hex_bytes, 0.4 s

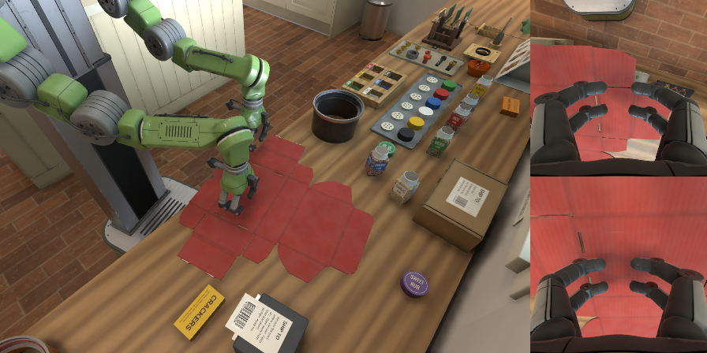R -73 700 486, 0 100 -1, 47 1 88, 30, tips 19 -23 130, 18 23 130, -18 23 131, -18 -23 131. L -43 687 711, -3 100 -6, 48 7 88, 30, tips 18 23 130, 18 -23 130, -18 -23 131, -18 22 130. Base. Camera 727, 0 77 64, 100 0 0

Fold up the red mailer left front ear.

7F3856810800800800C2F8008008008008008008008008008008008008898547F481E7F27FFC30800800800800800800800800800800800800800800800
